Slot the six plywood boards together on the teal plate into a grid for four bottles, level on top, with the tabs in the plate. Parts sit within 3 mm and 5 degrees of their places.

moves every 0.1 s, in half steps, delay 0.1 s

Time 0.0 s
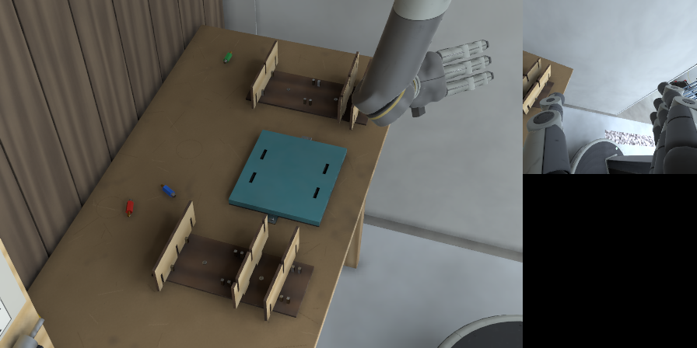C548 R578738533551544574584456468153t500408676i530590678m500590678r470590678e569614469

hold
B503500495
B509500483
B518499466
R497502504 B526499451
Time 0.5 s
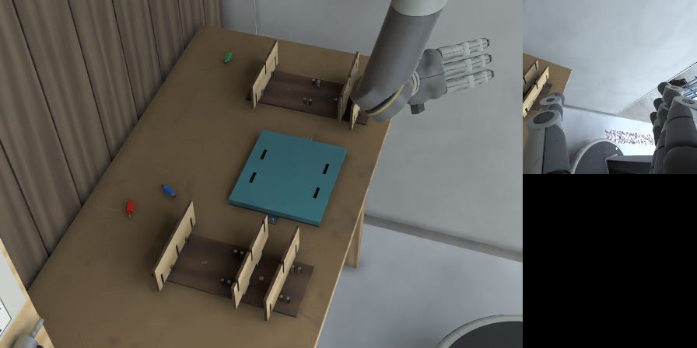C548 R578738534552544573584456467153t500408676i530590678m500590678r470590678e568614471

B532498441
R501500502 B535498435
B536498434
B534498437
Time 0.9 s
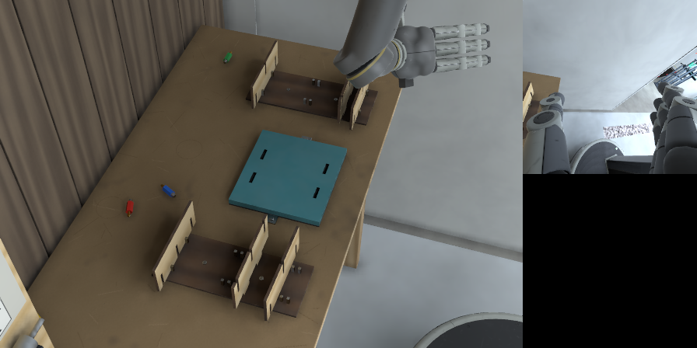C548 R581738549564544563576456453153t500408676i530590678m500590678r470590678e560614488

B530498443
B523499455
R501500499 B515499472
B507500488
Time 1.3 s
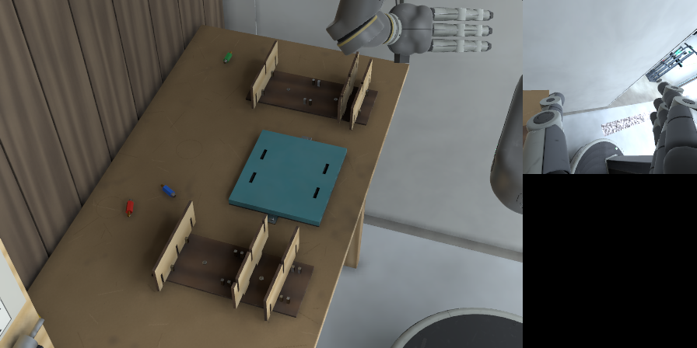C548 R586738564575544550566456440153t500408676i530590678m500590678r470590678e555613506

R498498496
hold
hold
hold
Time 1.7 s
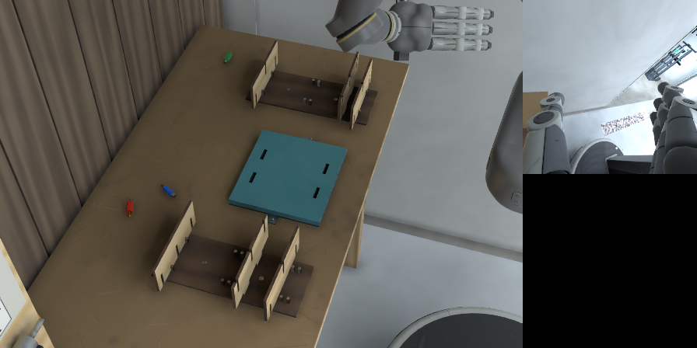C548 R586738564575544549566456439153t500408676i530590678m500590678r470590678e554614508

R489502491503504505500t500503500i500497500m500497500r500497500
R482502479507508514500t500511500i500489500m500489500r500489500
R472504468510512522500t500511500i500488500m500488500r500488500
R465506461513516527500t500510499i500489499m500489499r500489499
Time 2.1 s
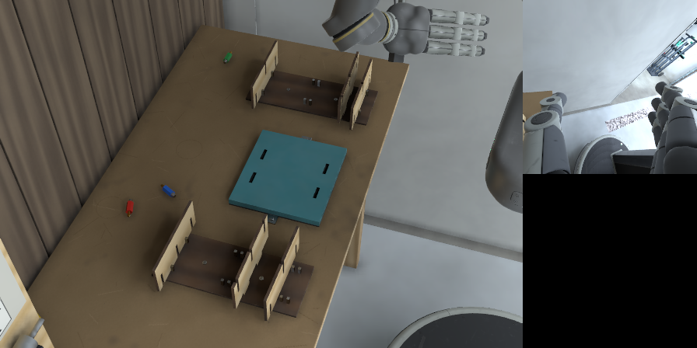C548 R583739561574547548566463435146t500414677i530583679m500583679r470583679e555613507

R460508460515518529500t500508499i500490499m500490499r500490499
R460508457513520527500t500507500i500489500m500489500r500489500
R460506457513522527500t500506500i500488500m500488500r500488500
R462506459512522529500t500507500i500488500m500488500r500488500
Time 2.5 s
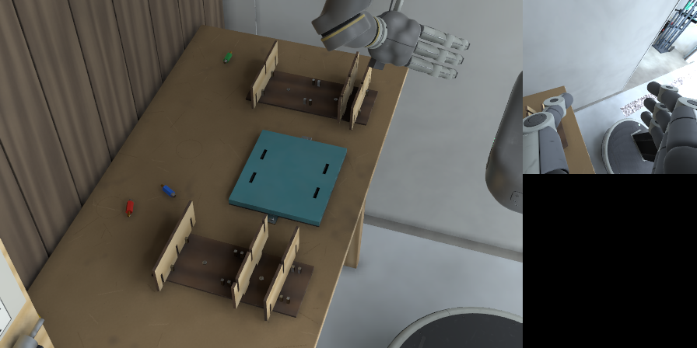C548 R575741552569557544561485422123t500424676i530570678m500570678r470570678e557609505

R461508456510522528500t500508500i500488500m500488500r500488500
R461508456510524528500t500508499i500488500m500488500r500488500
R460508457509524526500t500509499i500488500m500488500r500488500
R462508459510526525500t500509499i500488500m500488500r500488500
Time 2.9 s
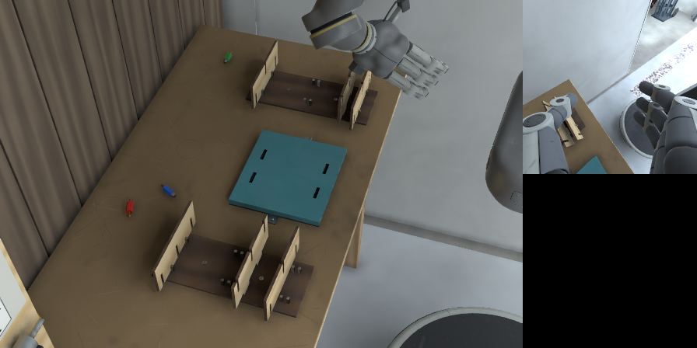C548 R566743542563568538548505412101t500432676i530556678m500556678r470556678e559605502

R460508460510526525500t500510500i500488500m500488500r500488500
R460508457507526525500t500511500i500488500m500488500r500488500
R460508457507526525500t500511500i500488500m500488500r500488500e511490499
R462506459509528523500t500511500i500488500m500488500r500488500
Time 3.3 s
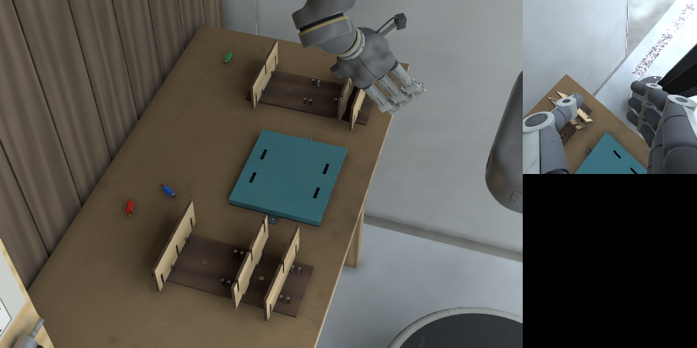C548 R557745532556576532527519406076t500442676i530542678m500542678r470542678e560603500

R462506459507528522500t500512500i500488500m500488500r500488500
R460508457506528524500t500512500i500488500m500488500r500488500
R462508459506530524500t500512500i500488500m500488500r500488500
R463508457504530522500t500512500i500494500m500494500r500494500
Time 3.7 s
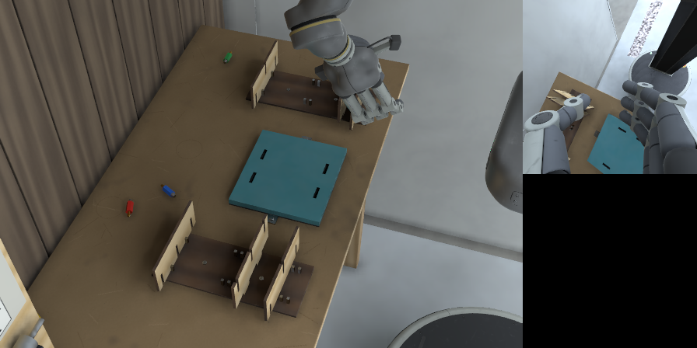C548 R548746523549584526502528404050t500455676i530528678m500528678r470528678e561602499

R462508459503530521500t500512500i500495500m500495500r500495500
R460508457503532521500t500512500i500496500m500496500r500496500
R460508457503532521500t500512500
R462508459503532518500t500512500
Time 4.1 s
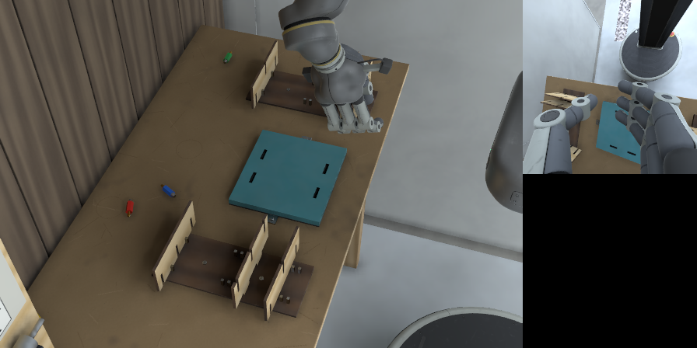C548 R540748515541589519478530407033t500466676i530522678m500522678r470522678e561601497

R462508459503532518500t500505499i500496499m500496499r500496499
R462508459500532518500t500502500i500499500m500499500r500499500
R462508459500532518500t500504499i500498500m500498500r500498500
R462508459498534517500t500511496i500495498m500495498r500495498
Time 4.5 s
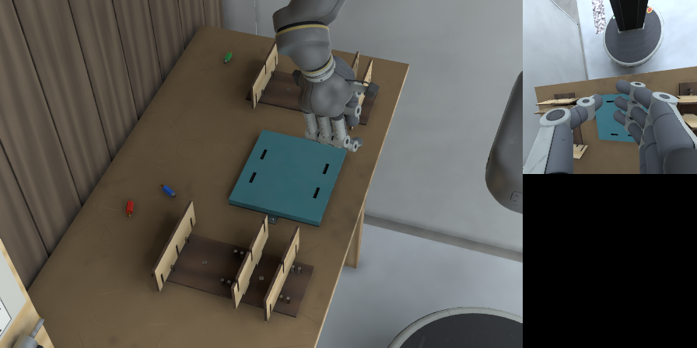C548 R530750504531594511449526418020t500475675i530518678m500518678r470518678e560601495

R461508456498534517500t500501500i500501500m500501500r500501500
R462508459497534516500t500500501
R462508459497534516500
R462508459495534515500
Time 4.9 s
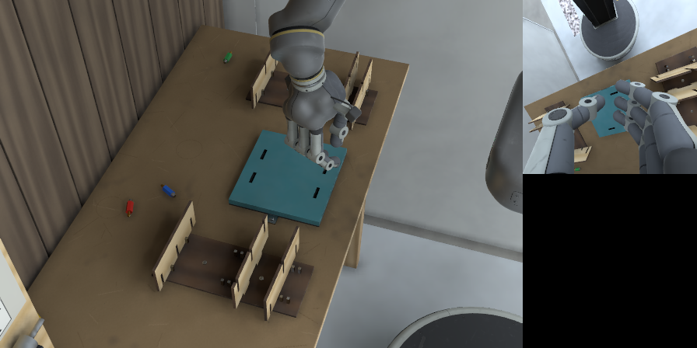C548 R521752494521598503427518434016t500479675i530518678m500518678r470518678e559601494

R462508459495534515500
R460510457494534513500
R461510456494534513500
R463508457492534512500
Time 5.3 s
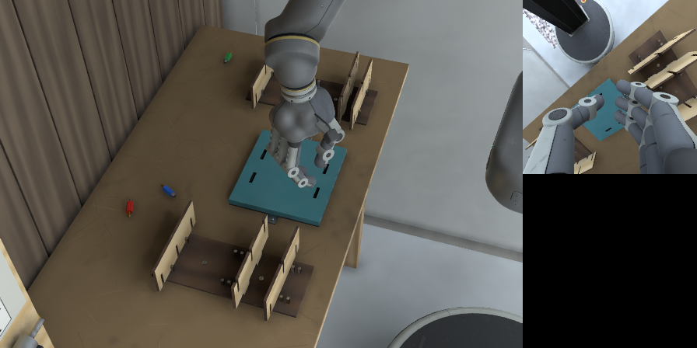C548 R512754485511599496411508456018t500478676i530519678m500519678r470519678e557602492

R463510457491536511500
R462512459491536511500
R462516459491534511500
R462518459488534511500
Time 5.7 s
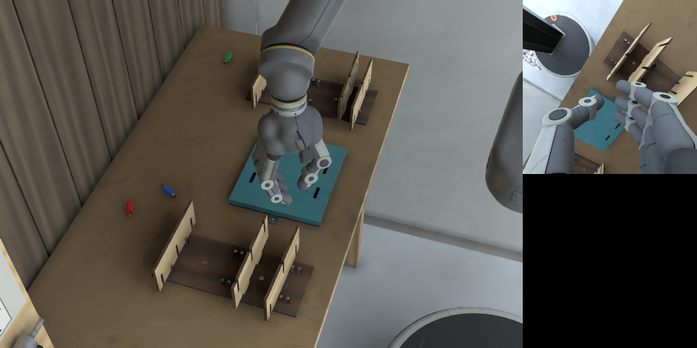C548 R503757475501599488402499481018t500478676i530519678m500519678r470519678e555604491

R462522459488534511500
R462526459489534509500
R462530459488534508500
R462532459485534508500
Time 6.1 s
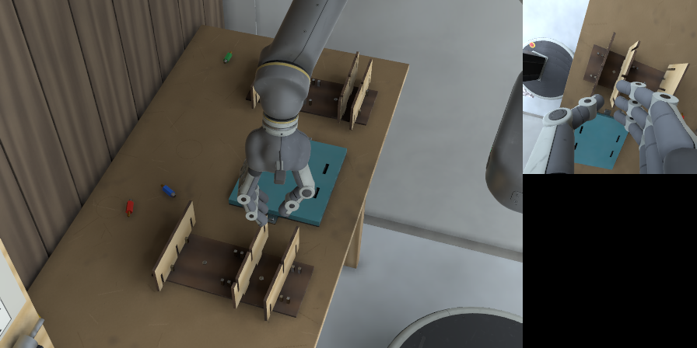C548 R495762466491598481401492508018t500478676i530519678m500519678r470519678e550608490

R463530460485532508500
R468528464486528507500
R477522472489522504500
R485514481493514502500
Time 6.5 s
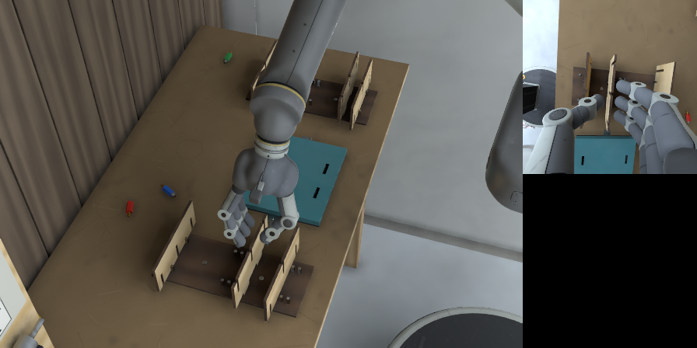C548 R487768458482595475405490529018t500478676i530519678m500519678r470519678e544615492

R491506492496506502500
hold
hold
hold
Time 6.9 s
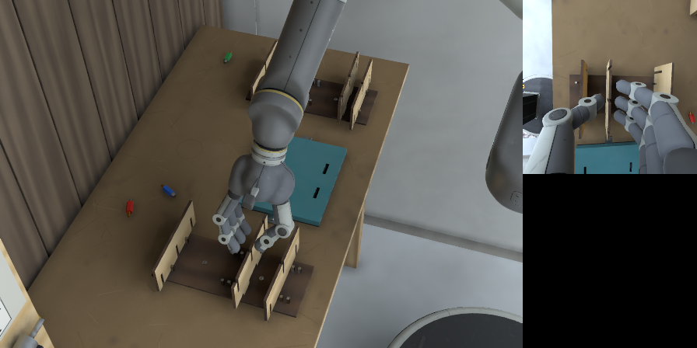C548 R485770456480594473407490536018t500478676i530519678m500519678r470519678e542618493

R499516507
R497534513502502501500
R497546513
R499548504t500504500i500496500m500496500r500496500
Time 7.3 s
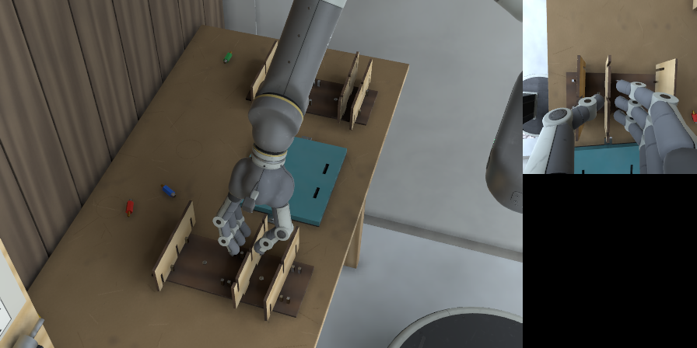C548 R485775457479594474407490537018t500478676i530519678m500519678r470519678e541621494

R500542500t500505500
R500532500i500496500m500496500r500496500
R502518501t500505500i500495500m500495500r500495500
Rt500505500
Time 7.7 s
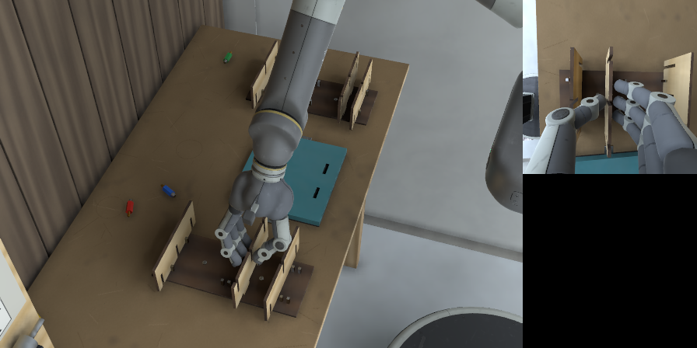C548 R485783458479594474407490537010t500482676i530516678m500515678r470515678e537628496

Rt500505500i500495500m500495500r500495500
Rt500505500i500495500m500495500r500495500
Rt500499500i500495500m500495500r500495500
Rt500505498i500498499m500498499r500498499
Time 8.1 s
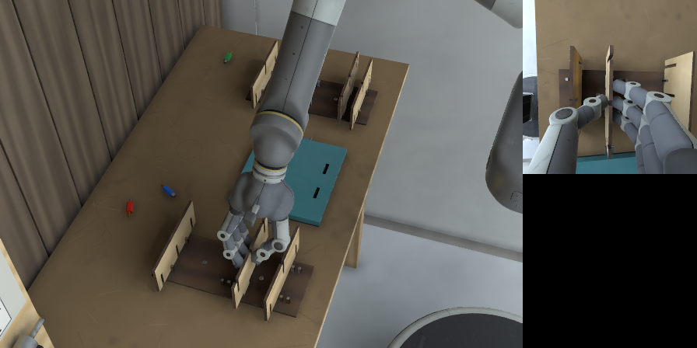C548 R485784458479594474408489537003t500485676i530511678m500511678r470511678e536629496

R500496500t500515493i500494497m500494497r500494497
R500476503t500525487i500490495m500490495r500490495
R499452510t500527486i500488494m500488494r500488494
R503438537i500487494m500487494r500487494
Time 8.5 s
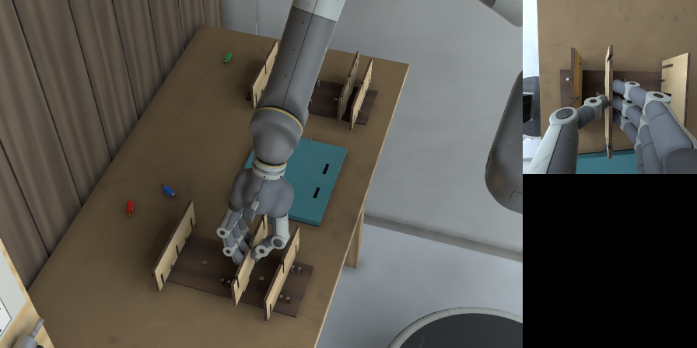C548 R484780458479594474408489537000t500487675i530510678m500510678r470510678e537627496

R503438566
R503460590
R504484605
R504498612
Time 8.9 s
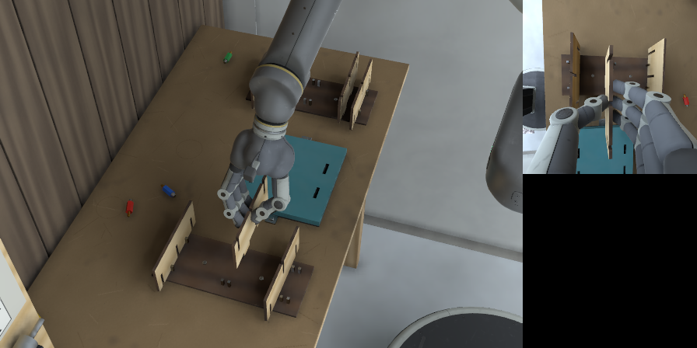C548 R485769474479594474408489537000t500487675i530510678m500510677r470510678e547619503

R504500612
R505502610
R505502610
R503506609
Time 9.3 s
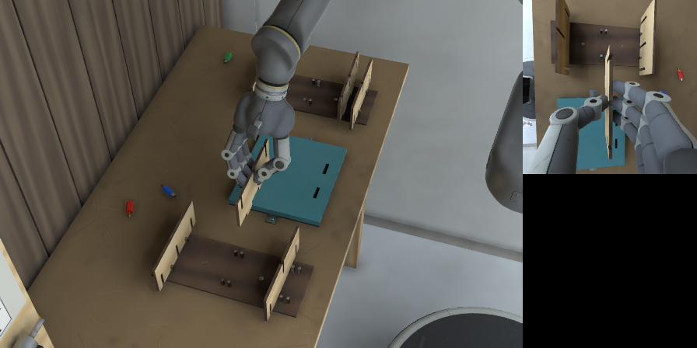C548 R486769498479594474407489536000t500487675i530510678m500510677r470510678e555622518

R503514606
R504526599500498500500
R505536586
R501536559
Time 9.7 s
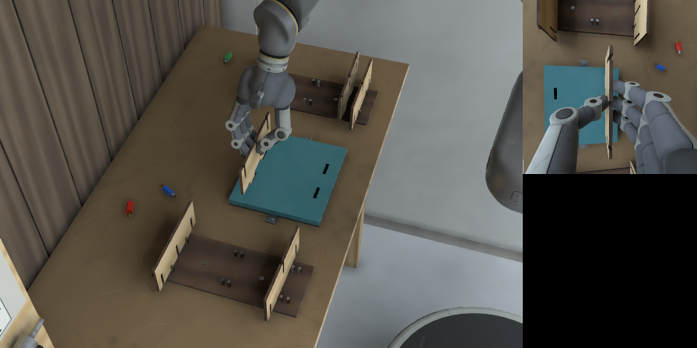C548 R487774521479594473407490536000t500487675i530510678m500510677r470510678e561629529

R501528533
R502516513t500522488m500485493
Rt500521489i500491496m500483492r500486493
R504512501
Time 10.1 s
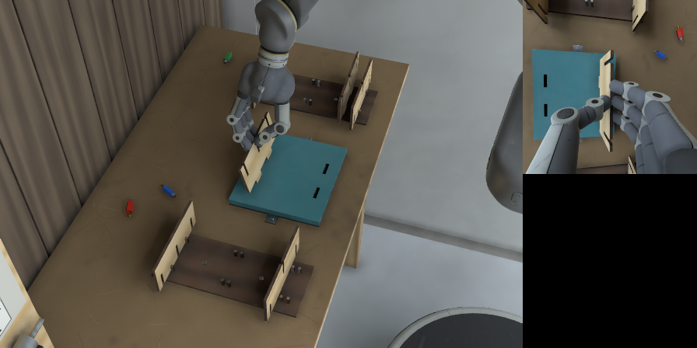C548 R487777527479594473407489536000t500491674i530507676m500512678r470511678e562636534

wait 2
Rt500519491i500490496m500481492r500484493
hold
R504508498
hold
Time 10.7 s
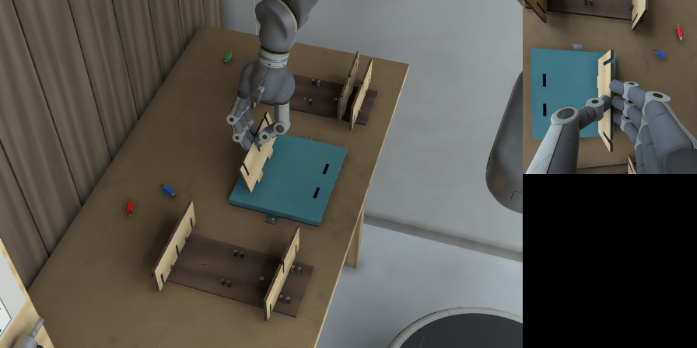C548 R486778528478594473407489536000t500491674i530508676m500513678r470511678e562636534

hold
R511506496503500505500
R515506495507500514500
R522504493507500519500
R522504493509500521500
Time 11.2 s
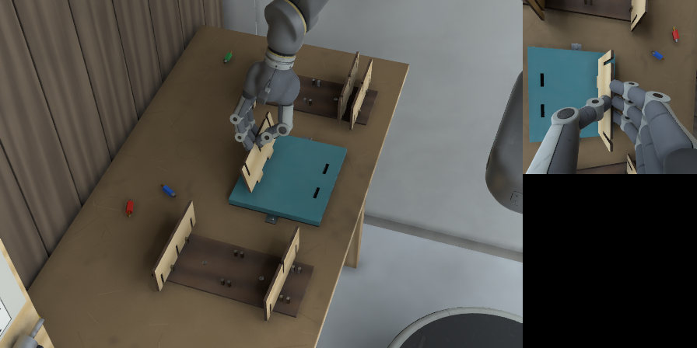C548 R488777527472593475408481535000t500491674i530508676m500513678r470511678e565634536

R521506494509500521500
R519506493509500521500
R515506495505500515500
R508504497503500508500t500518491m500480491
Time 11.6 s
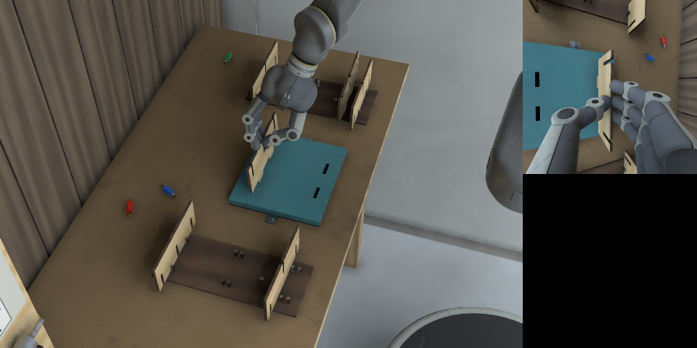C548 R492777526457588480413465534000t500491674i530508676m500513678r470511678e576634542

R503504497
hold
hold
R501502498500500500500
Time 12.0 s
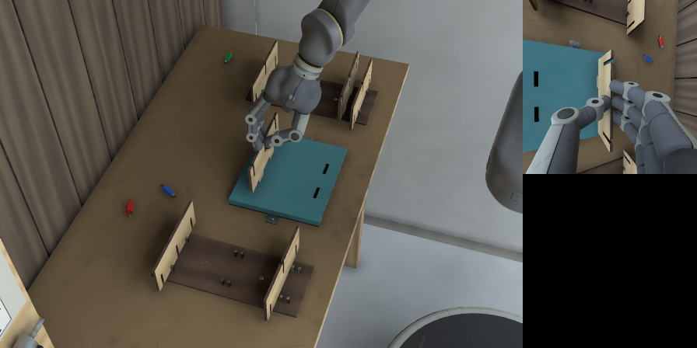C548 R492777526455587481414463533000t500491674i530508677m500513678r470511678e579635544

R500500500t500513494i500492497m500485494r500488495
Rt500505498i500497499m500495498r500496498
Rt500499500i500501500m500501500r500501500
Rt500498500i500503500m500502500r500502500
Rt500497500i500504500m500503500r500503500
Rt500496500i500505500m500503499r500504499
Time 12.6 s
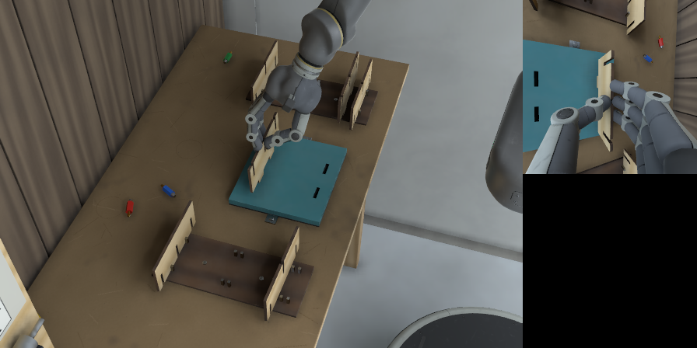C548 R492777526455587481414462533002t500490674i530509677m500515679r470513679e579635544

Rt500490501i500508501m500506499r500507499
Ri500507501m500504499r500505500
Ri500506501
Rt500496501
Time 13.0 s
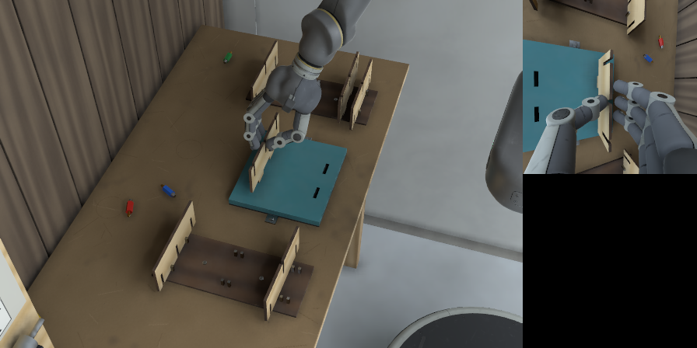C548 R492777526455587481414463533014t500482675i530516677m500520678r470519678e579635544

hold
Ri500501500
hold
hold
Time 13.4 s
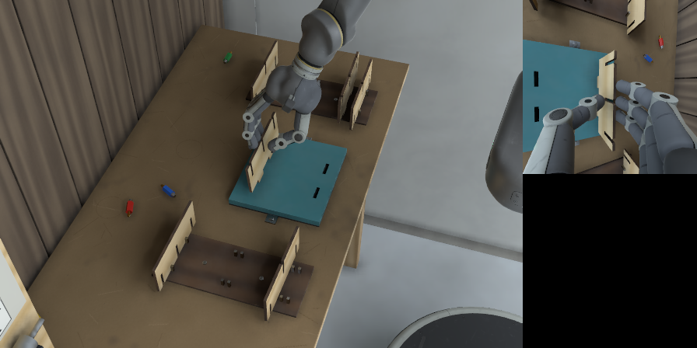C548 R492777526455587481414463533018t500479676i530519678m500520678r470520678e579635544

R496502502498500493500
R490506502495500485500
R489508501494500479500
R493510502494500476500
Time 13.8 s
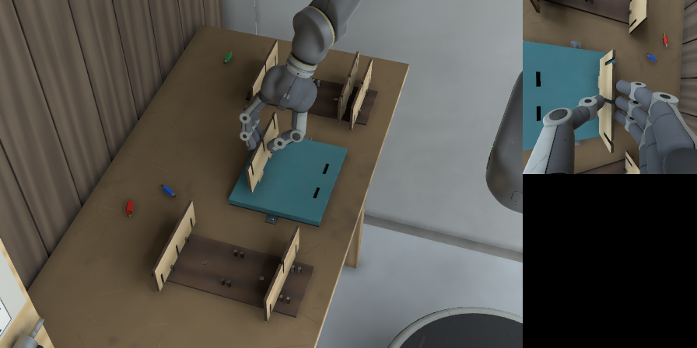C548 R491778526461590479411470534018t500479676i530519678m500520678r470520678e575635542

R497506503493500478500
R499506502493500478500t500504500i500496500m500496500r500495500
R500506500496500483500i500495500
R500504497498500490500t500505500m500496500r500494500
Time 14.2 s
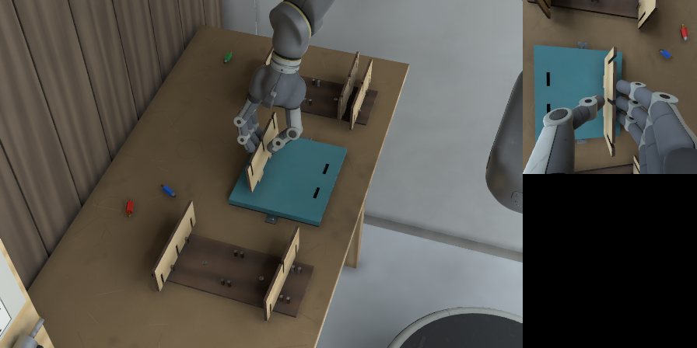C548 R491780527475593474408485535018t500479676i530519678m500520678r470519678e565635536

Rt500504500i500495500m500496500r500494500
Rt500504500i500495500m500496500r500494500
Rt500504500i500495500m500496500r500494500
Rt500504500i500495500m500496500r500495500
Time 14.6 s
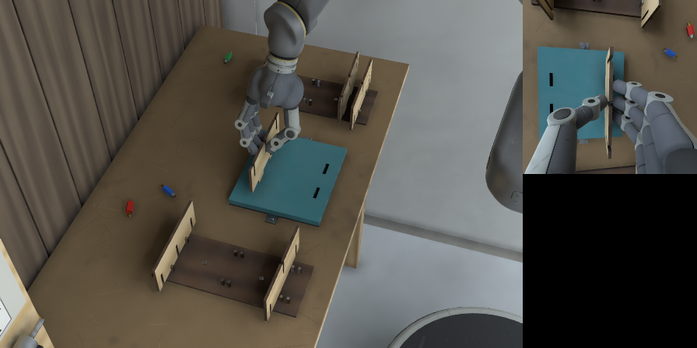C548 R491780526479594473407489536007t500484676i530512678m500514678r470511679e563635535

Rt500499500i500499500m500496500r500499499
Rm500496500r500500499
Ri500501499m500495500
R499496502t500507498i500496499m500499499r500496499
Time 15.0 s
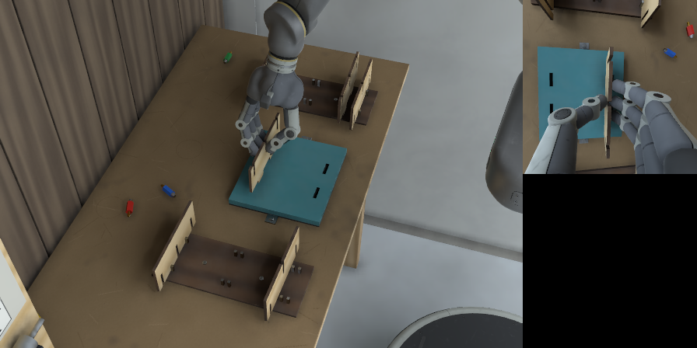C548 R491780526479594473407489536004t500483676i530511678m500510678r470510678e563635535

R496492502t500517493i500491497m500495497r500490497
R487490502t500526488i500486495m500490495r500486495
R483490501t500526486i500485493m500488494r500485493
R485494502
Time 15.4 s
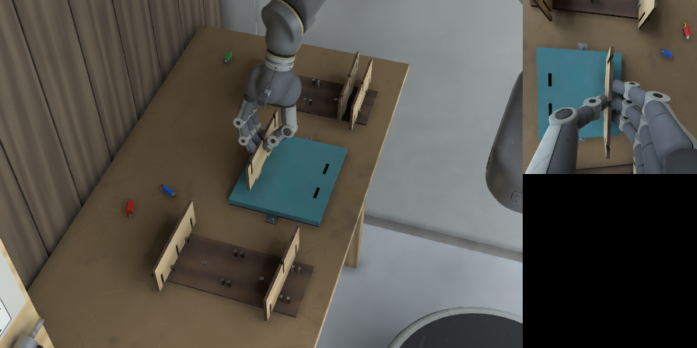C548 R490779527479594473407489536000t500486676i530510678m500510677r470509678e563635534

R489498501500502500500t500525487m500488495
R494500500
hold
R499500502
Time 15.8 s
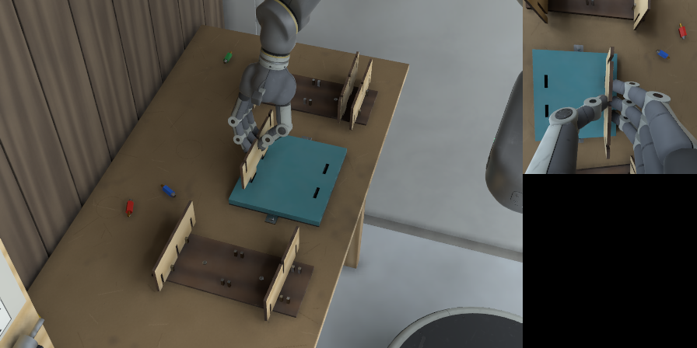C548 R487778527479594474407490536000t500487675i530510678m500509677r470508678e562635533

hold
hold
hold
R500502500500498500500
R500506500500496500500
